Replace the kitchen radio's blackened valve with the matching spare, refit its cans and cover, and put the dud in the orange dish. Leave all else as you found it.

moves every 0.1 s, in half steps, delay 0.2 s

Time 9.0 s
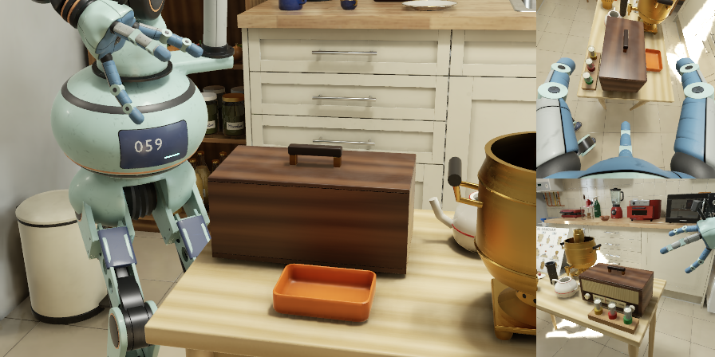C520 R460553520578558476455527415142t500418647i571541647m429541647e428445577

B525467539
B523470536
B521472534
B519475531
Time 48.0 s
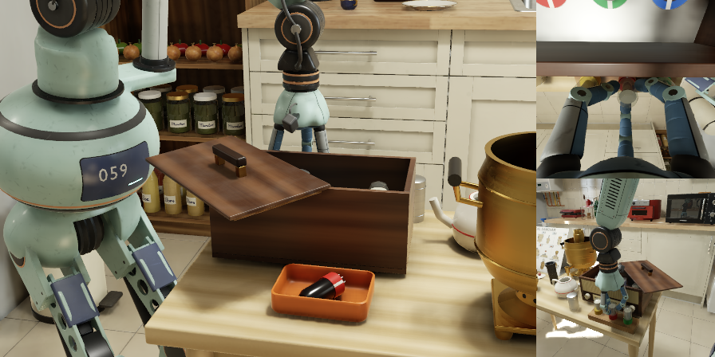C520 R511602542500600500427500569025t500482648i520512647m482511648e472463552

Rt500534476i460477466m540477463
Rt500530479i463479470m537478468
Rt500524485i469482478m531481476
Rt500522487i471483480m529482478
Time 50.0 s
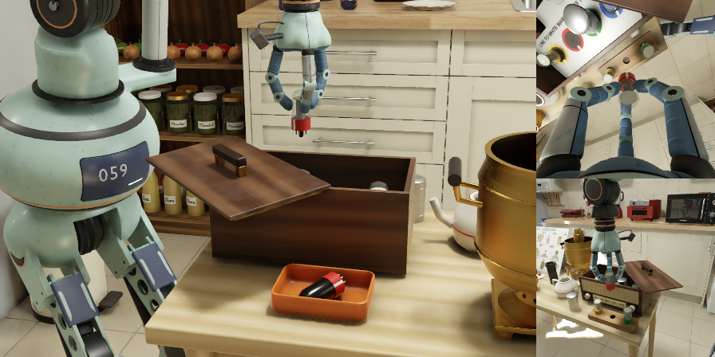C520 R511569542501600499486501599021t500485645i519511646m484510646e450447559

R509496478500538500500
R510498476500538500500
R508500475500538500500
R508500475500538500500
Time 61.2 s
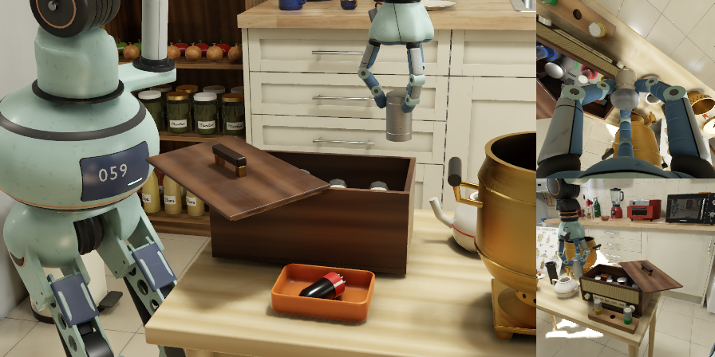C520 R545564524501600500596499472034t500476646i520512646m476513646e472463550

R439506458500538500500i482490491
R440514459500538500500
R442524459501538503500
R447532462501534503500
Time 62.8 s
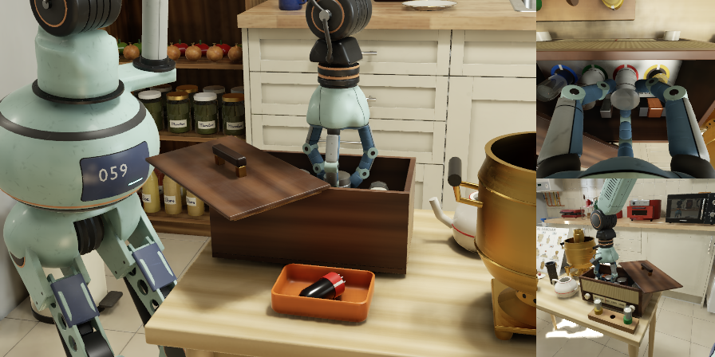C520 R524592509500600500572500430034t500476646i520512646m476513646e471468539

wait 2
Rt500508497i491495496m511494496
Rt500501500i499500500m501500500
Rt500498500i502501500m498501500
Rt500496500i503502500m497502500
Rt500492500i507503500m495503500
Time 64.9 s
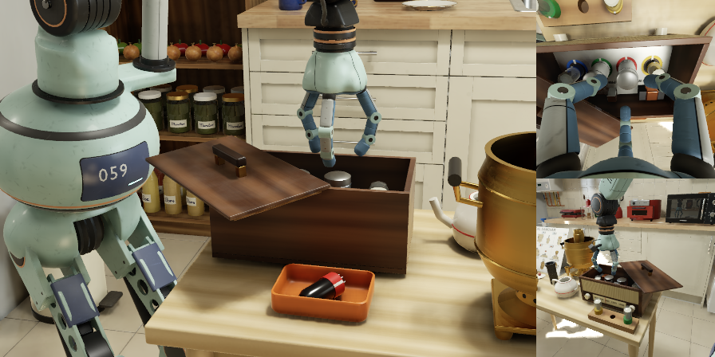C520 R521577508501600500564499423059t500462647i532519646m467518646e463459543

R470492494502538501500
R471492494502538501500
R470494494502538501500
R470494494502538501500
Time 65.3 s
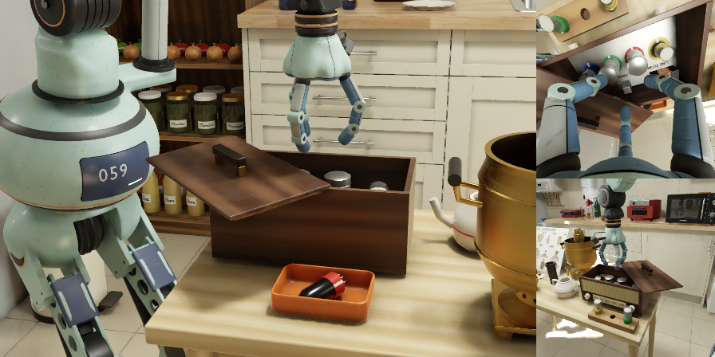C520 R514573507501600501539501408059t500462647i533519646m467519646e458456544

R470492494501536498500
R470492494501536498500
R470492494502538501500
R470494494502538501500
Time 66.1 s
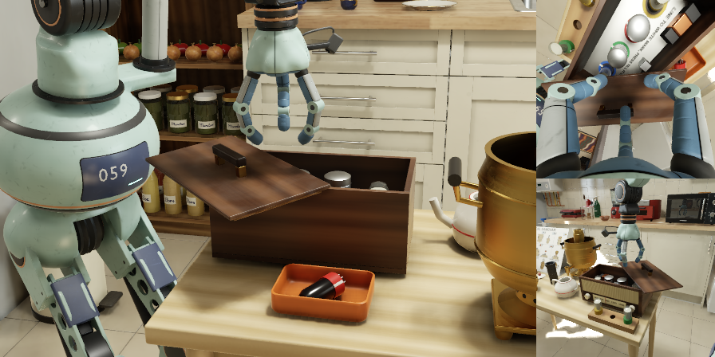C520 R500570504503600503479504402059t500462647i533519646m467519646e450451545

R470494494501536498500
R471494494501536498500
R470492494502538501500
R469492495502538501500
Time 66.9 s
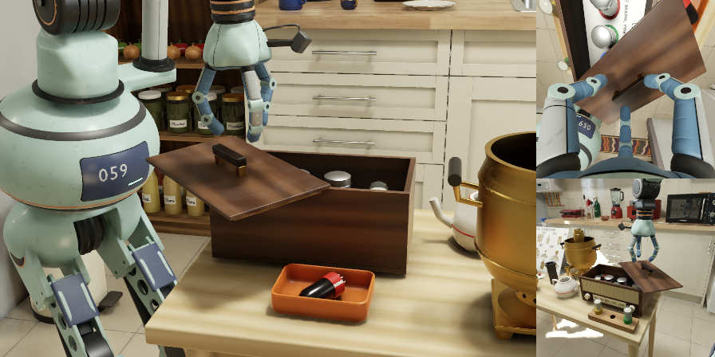C520 R487567501505600503429506429059t500462647i533519646m467519646e442447548

R474494494502532501500
R481496497500524500500
R489498499500514500500
hold
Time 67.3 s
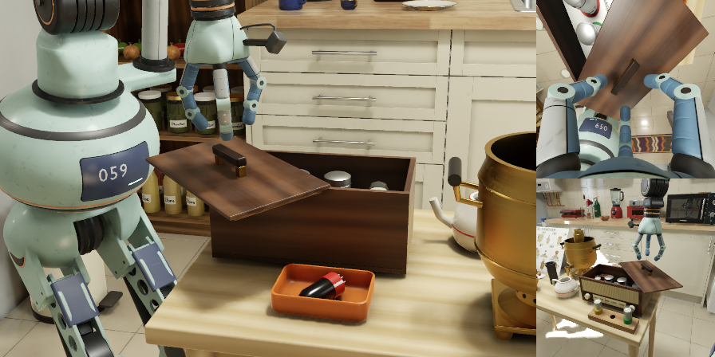C520 R482566500506600503416507446059t500462647i533519646m467519646e439445549

hold
hold
hold
hold
hold
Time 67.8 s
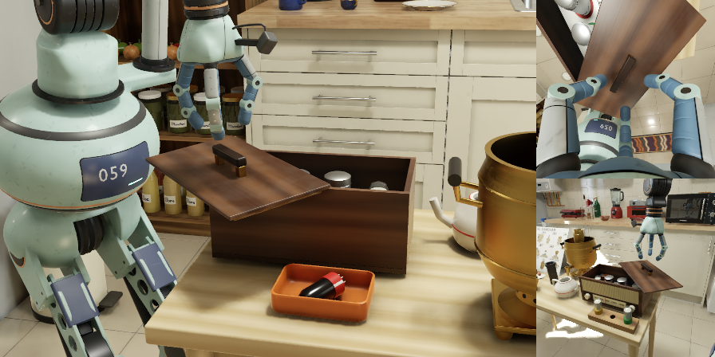C520 R481566500506600503414507449059t500462647i533519646m467519646e439445549

Ri496497502m504498502
hold
Rm504498502
Ri496498501m504498501
Ri496498501m504498501
Ri496498501m504498501
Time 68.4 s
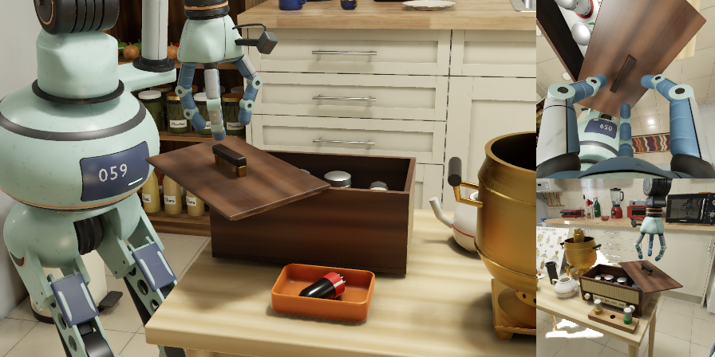C520 R481566500506600503414507449053t500462647i529516648m471516649e439445549

Ri496497501m504498501
Ri495497501m505497501
Ri494497500m506497500
Ri493496499m507496499
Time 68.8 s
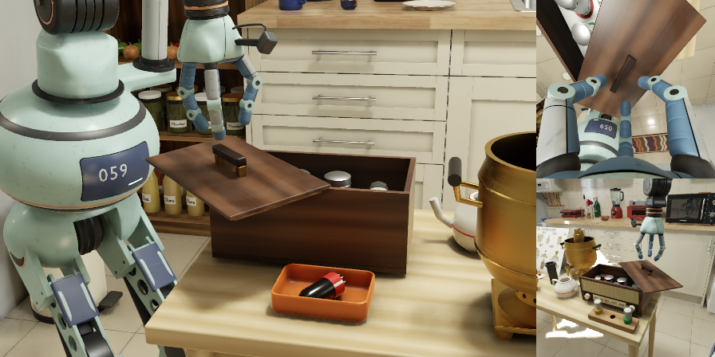C520 R481566500506600503414507449045t500462647i523513650m476513650e439445549

Ri493496499m507496499
Ri493496498m507496498
Rt500505500i490494497m510494497
R498510499i491495498m509495498
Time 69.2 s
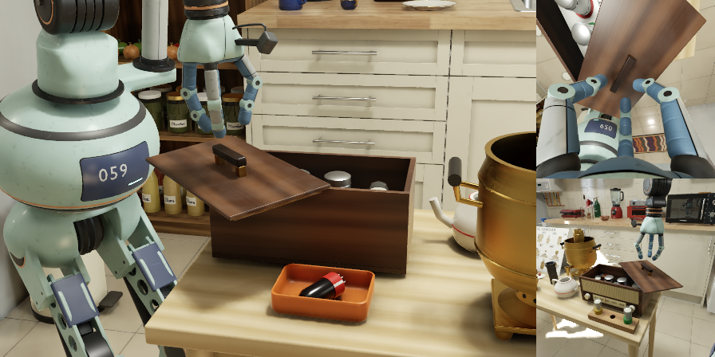C520 R481566500506600503414507449034t500462647i516509649m483510649e439445549

R498524499t500505500i493496499m507496499
R500538500t500505500i495497499m506497499
R500546500500498500500t500505500i495497499m505497499
R500542500t500505500
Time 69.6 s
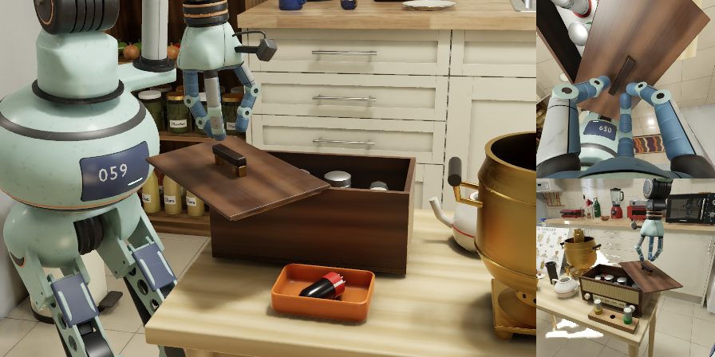C520 R481572500506600503414507449015t500469647i507504647m493504647e441447547

R500532500t500505500
R499518502t500505500
Rt500506498i491495495m509495495
Rt500519491i475486480m525486480
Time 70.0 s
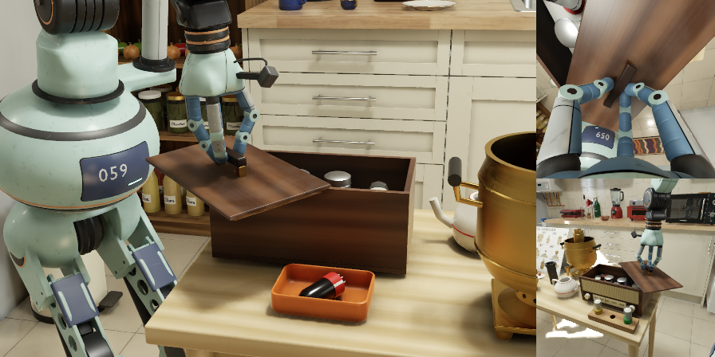C520 R481578500506600503414507449011t500473647i506503647m493503647e444449543

Rt500530482i464480463m536480463
Rt500533480i461479457m539479457
hold
hold
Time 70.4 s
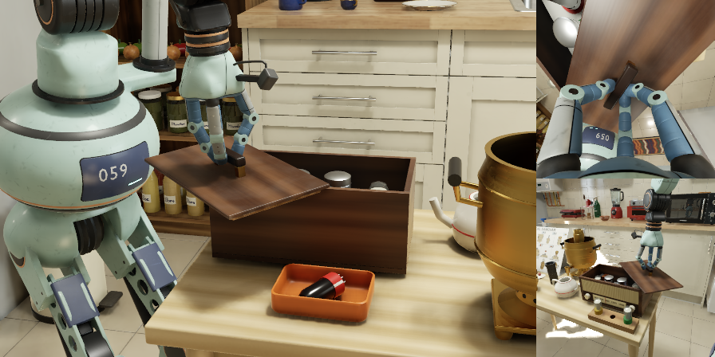C520 R481578500506600503414507449006t500476645i505502646m495502646e444449543

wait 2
R500498500
hold
R500498500
hold
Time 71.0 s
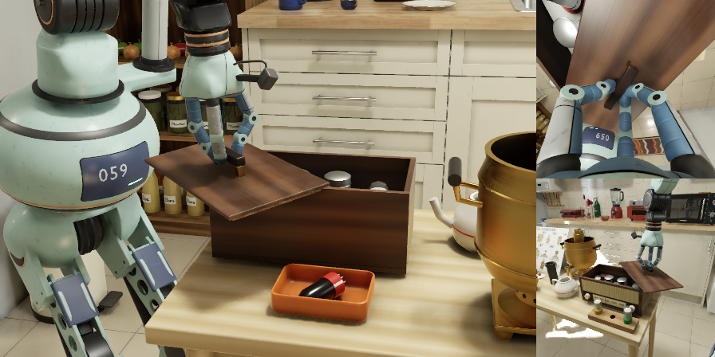C520 R481578500506600503414507449006t500477645i504502646m495502646e444449543

hold
R502486501
R506474501500496500500
R523472503497484501500
R541480503497472501500
R551490506497466501500
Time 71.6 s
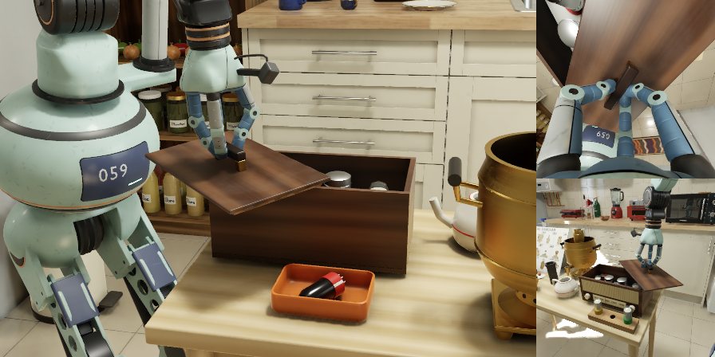C520 R482574500506600503416506446006t500477645i504502646m495502646e443448545

R555498506496464503500
R556500508496462503500
R556502508496462503500
R555502507496462503500
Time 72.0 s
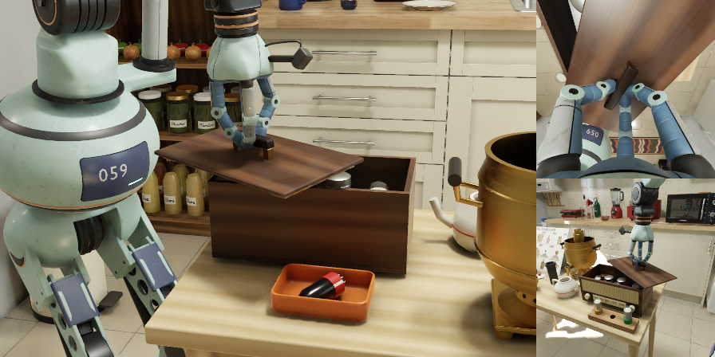C520 R493573502503600501432503426006t500477645i504502646m495502646e448450545

R555502506497462501500
R555502507497464501500
R555502507497464501500
R545500505497470501500
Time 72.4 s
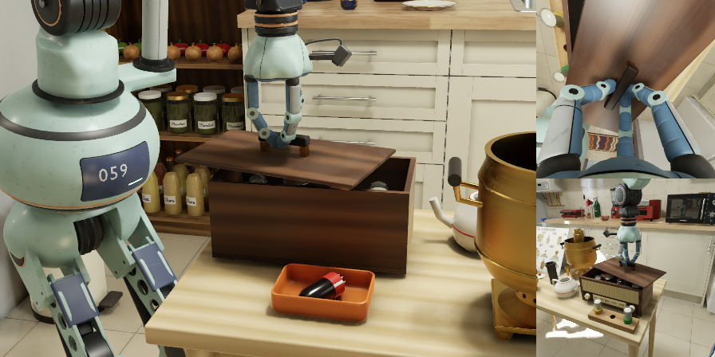C520 R507573503501600499460499409006t500477645i504502646m495502646e455454544

R534500504497478501500
R517500502498488499500
hold
hold
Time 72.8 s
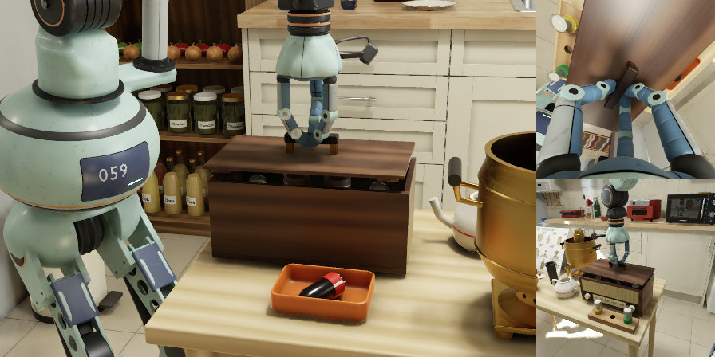C520 R514573504500600497475497403006t500477645i504502646m495502646e459456544

hold
hold
hold
hold
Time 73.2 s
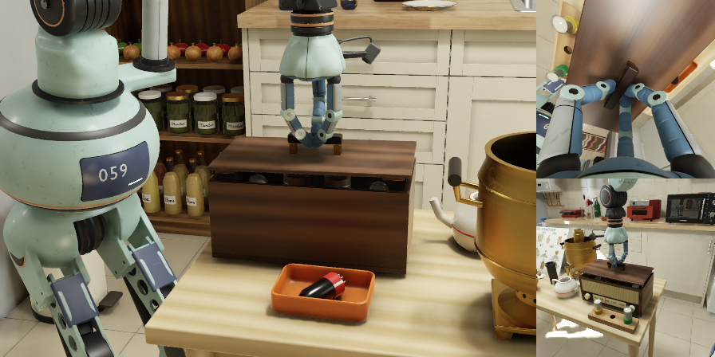C520 R514574504501600497476497403006t500477645i504502646m495502646e459456544

hold
hold
hold
R500500500
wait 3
R499506502502500501500
R499512502
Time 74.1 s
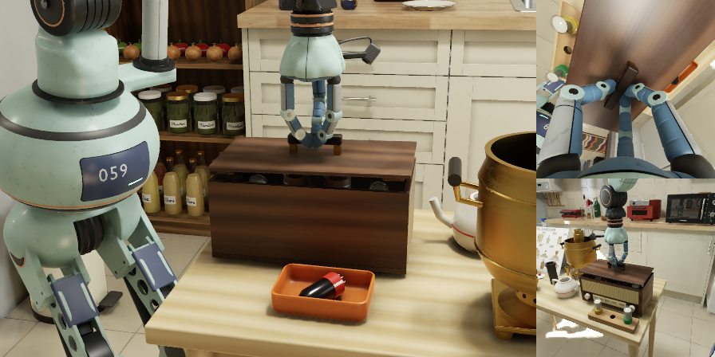C520 R514574504501600497476497403006t500477645i504502646m495502646e459456544

R500514500501500503500
R500514500
R502514501
R499512502
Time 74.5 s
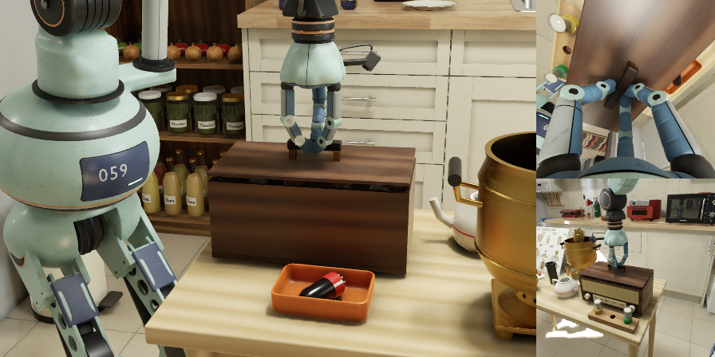C520 R514577504499600498476498403006t500477645i504502646m495502646e461458543

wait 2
R500502500
hold
Rt500524487i469482471m531482471
Rt500509496i488493492m512493492
Rt500499500i501500500m499500500
Rt500497500i502501500m498501500
Rt500496500i504502500m496502500
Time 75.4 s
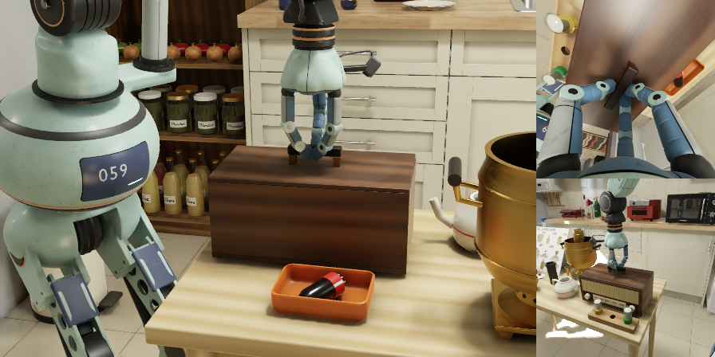C520 R514578504499600498476498403009t500475645i506503647m494503647e461459542

R500502500t500484501i520512500m480511500
Rt500484501i524514499m478513499
Rt500492501i518510500m483510500
Rt500503500i507504500m493505500
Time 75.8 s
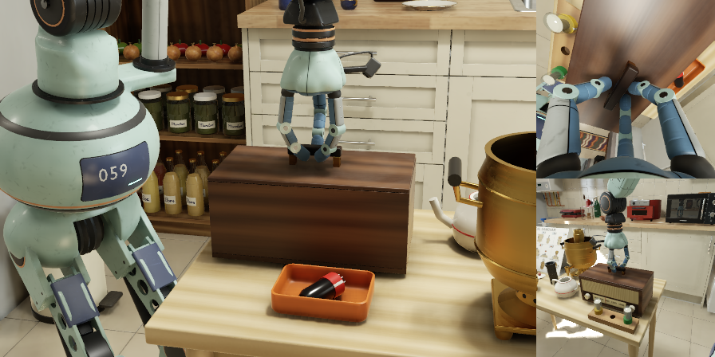C520 R514579505499600498476498403040t500462646i520512647m480511647e461459542

Rt500508500m499501500
Rt500508500
hold
hold
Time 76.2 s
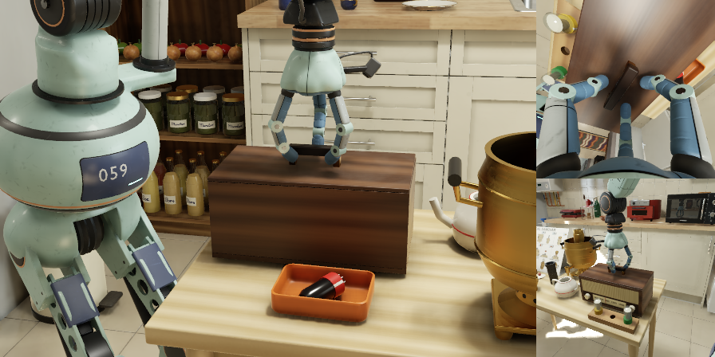C520 R514579505499600498476498403048t500467646i527516647m473516646e461459542

hold
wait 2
R500488500t500487500i510506500m489506500
R500472500t500476500i521512500m479512500
R496448503497500496500t500466500i529517500m470517500
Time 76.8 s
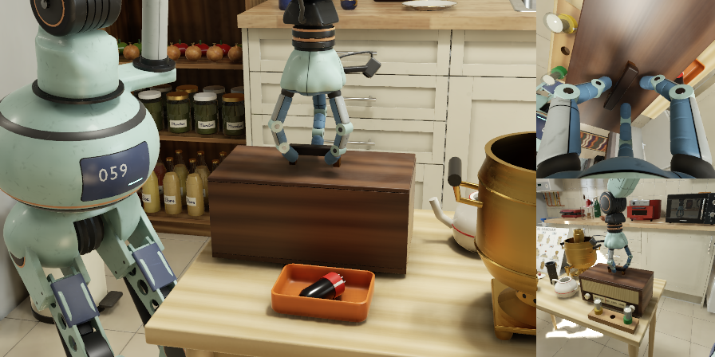C520 R514578505499600498476498403047t500469646i528516647m473516646e461458542

R493430505495500493500t500463500i533519500m467519500
R482430513490500484500t500474500i526515499m474515499
R474440520483500476500t500486500m485509499
R469454522480500472500t500493499
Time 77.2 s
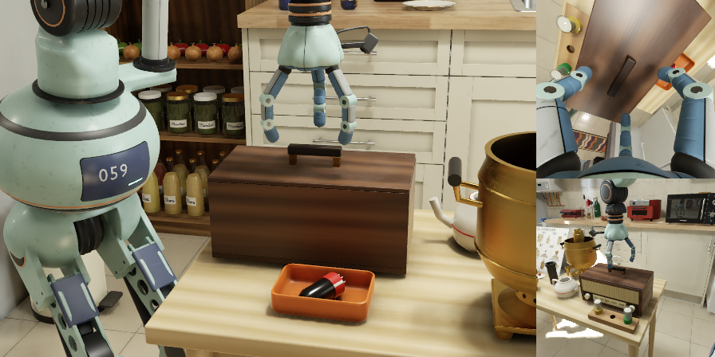C520 R513566505504600495476496403126t500428648i561535648m439535648e452450549

R469466522480500472500
R470472523480500469500t500499499
R469476525480500469500
R473478522483500476500
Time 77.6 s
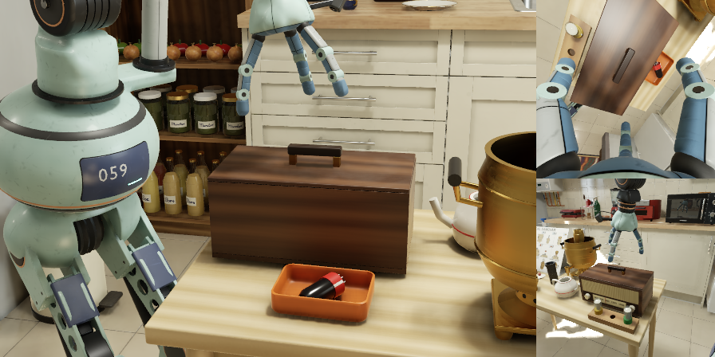C520 R507557510525595480474487404142t500417646i571541646m429541647e435441561

R481484515488500483500
R492492507494500490500
R497498501
hold
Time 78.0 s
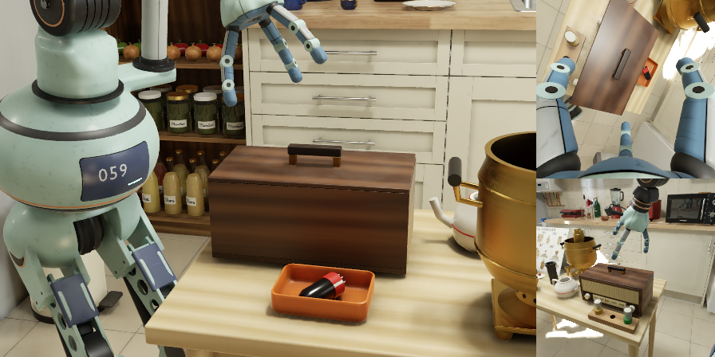C520 R502552514540586470471481406142t500418646i571541646m429541647e425438567

hold
hold
hold
hold
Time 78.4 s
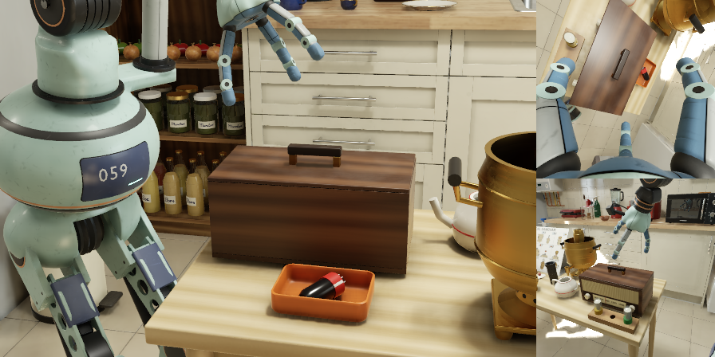C520 R502552513541586470471480406142t500418646i571541646m429541647e425438567

hold
hold
hold
hold
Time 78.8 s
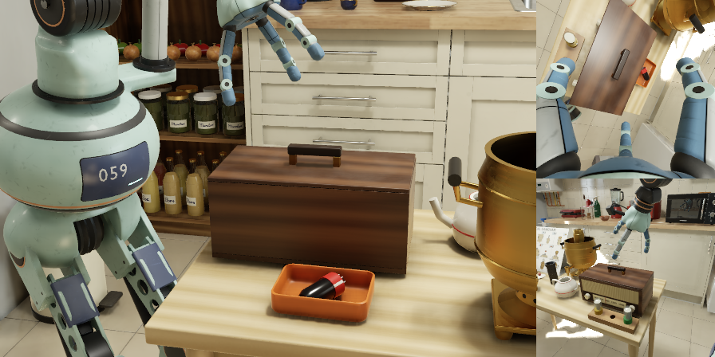C520 R502552513541586470471481406142t500418646i571541646m429541647e425438567

hold
hold
hold
hold
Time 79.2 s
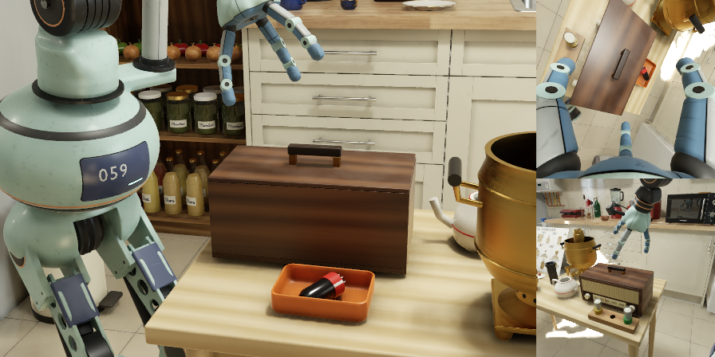C520 R502552513541586470471481406142t500418646i571541646m429541647e425438567

done
